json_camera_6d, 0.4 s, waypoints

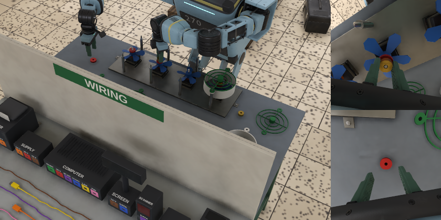R -384 -312 2174, -1 68 73, -26 70 -66, 54. L -27 -259 2075, -1 68 73, 31 70 -65, 25. Base. Camera 1445, 1 -69 -73
{"right": {"position": [-0.384, -0.312, 2.174], "rotation": [0.966, 0.197, -0.170, -0.260, 0.702, -0.663], "gripper": 0.054}, "left": {"position": [-0.027, -0.259, 2.075], "rotation": [0.952, -0.217, 0.217, 0.307, 0.697, -0.648], "gripper": 0.025}, "base": [0.000, 0.000, 0.000]}

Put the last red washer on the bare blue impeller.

{"right": {"position": [-0.384, -0.312, 2.175], "rotation": [0.966, 0.197, -0.170, -0.260, 0.702, -0.663], "gripper": 0.054}, "left": {"position": [-0.027, -0.259, 2.075], "rotation": [0.981, -0.134, 0.140, 0.194, 0.718, -0.668], "gripper": 0.015}, "base": [0.000, 0.000, 0.000]}
